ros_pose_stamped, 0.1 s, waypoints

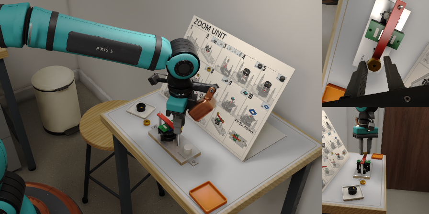R 511 -354 91, 0 0 -100, 88 47 0, 29. Camera -96 -921 814, 54 57 -62, 72 -69 -1
pose: {position: {x: 0.5110, y: -0.3544, z: 0.0914}, orientation: {x: -0.516, y: -0.857, z: -0.001, w: 0.001}}
gripper: {position: 0.0293}

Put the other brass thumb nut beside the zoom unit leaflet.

pose: {position: {x: 0.5110, y: -0.3538, z: 0.0918}, orientation: {x: -0.427, y: -0.904, z: -0.001, w: -0.002}}
gripper: {position: 0.0003}
